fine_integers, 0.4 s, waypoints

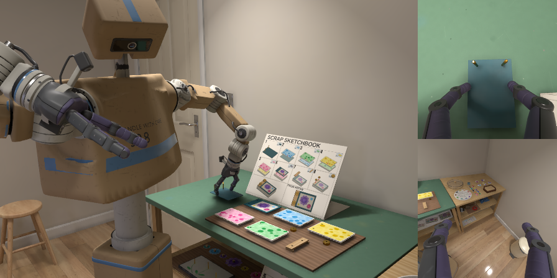R 318 -411 481, 80 28 -53, 40 -91 13, 126, tips 0 -74 146, 0 74 147. L 81 598 39, -37 20 -91, 47 88 0, 68, tips 0 46 146, 0 -39 147. Base. Camera 638 -857 597, -39 90 -20, 92 39 -3
31836,-41140,48137,-25960,-6518,-14786,12610,0,-7438,14612,0,7365,14673,8072,59840,3919,-6607,-26321,-1492,6786,0,4591,14607,0,-3855,14676,0,0,0

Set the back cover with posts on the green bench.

31833,-41153,48131,-25952,-6516,-14799,12610,0,-7436,14613,0,7360,14675,7922,59895,3905,-6613,-26325,-1500,5310,0,3857,14590,0,-2745,14542,0,0,1
